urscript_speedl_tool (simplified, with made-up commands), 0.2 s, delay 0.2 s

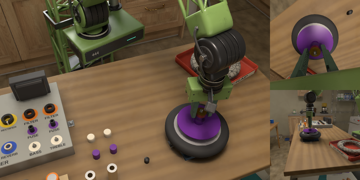R 198 652 513, 0 100 0, -99 0 -11, 38. Base. Camera 769, 0 73 68, 100 0 0

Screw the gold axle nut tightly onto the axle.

speedl(in_tool([0.000, 0.000, 0.000, 0.00, 0.00, -0.03]), a=5)
rq_move(255)
set_base([0.000, 0.000, 0.00])
